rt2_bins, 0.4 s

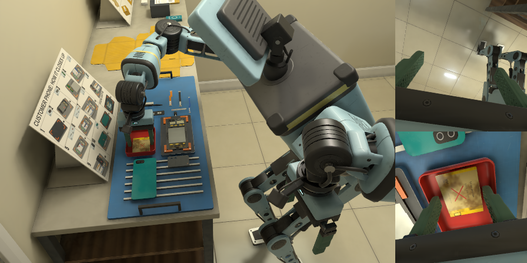R 556 -129 854, 0 0 -100, 98 -18 0, 65. L 279 425 1067, 0 0 -100, 0 -100 0, 110. Base. Camera 557 736 1662, -17 -72 -68, -96 27 -4

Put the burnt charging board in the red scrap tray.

0 108 138 145 128 128 128 197 128 128 128 128 128 128 0 128 128 128
